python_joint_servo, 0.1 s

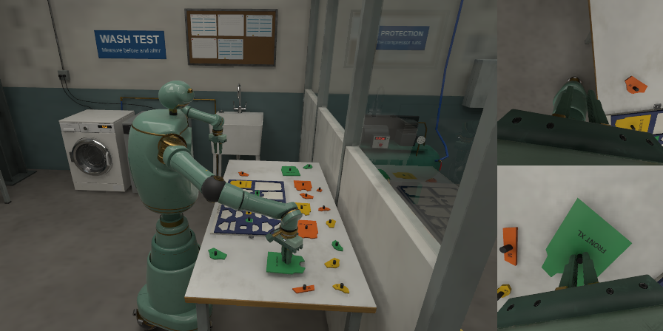R joints 78 63 -94 60 116 -82 -12, 486 -546 24, 0 0 -100, -54 84 0, 11. L joints 83 100 -90 128 112 -95 -67, 291 446 125, 0 1 -100, 82 -57 -1, 26. Torso joints 365. Base. Camera 175 -1469 827, 15 91 -39, 99 -16 1
right.servo_j([1.367, 1.092, -1.639, 1.053, 2.028, -1.429, -0.210])
right.gripper.move(0.011)
left.servo_j([1.441, 1.751, -1.565, 2.239, 1.953, -1.649, -1.178])
left.gripper.move(0.026)
torso.move(0.365)
base.move(0.000, 0.000, 0.000)

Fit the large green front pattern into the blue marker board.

right.servo_j([1.424, 1.138, -1.638, 1.182, 2.023, -1.499, -0.096])
right.gripper.move(0.000)
left.servo_j([1.440, 1.752, -1.565, 2.239, 1.953, -1.648, -1.179])
